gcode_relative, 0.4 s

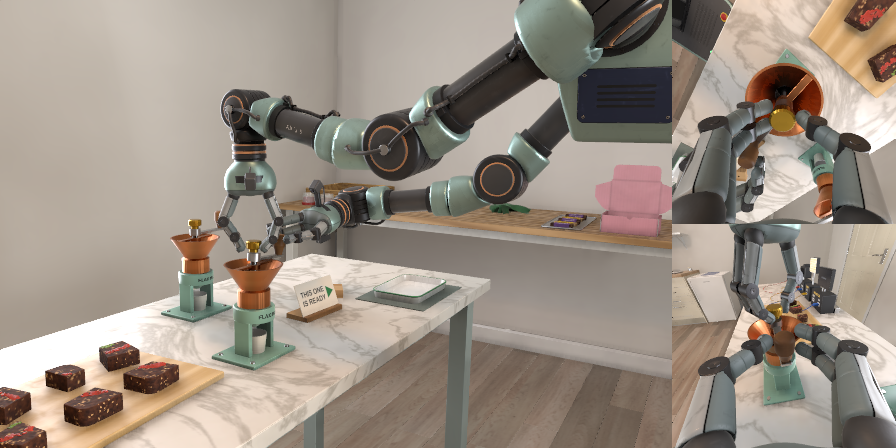R 631 23 206, 21 96 -17, 98 -21 0, 24, tips 0 -21 145, 12 19 147, -12 20 146. L 636 112 209, -3 0 -100, 85 53 -3, 25, tips 0 22 145, 12 -20 146, -12 -20 146. Base. Camera 14 1005 422, 45 -88 -16, -89 -46 1

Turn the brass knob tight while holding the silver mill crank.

T1 G91 G1 X0.0 Y0.0 Z0.0 A0.0 B0.0 C0.0 S23.5
T2 G91 G1 X-1.9 Y0.7 Z2.7 A0.4 B-1.2 C49.7 S31.8
T2 M100 (thumb) 0.0 1.3 0.0
T2 M100 (index) 0.0 -1.3 0.0
T2 M100 (middle) 0.0 -1.4 0.0
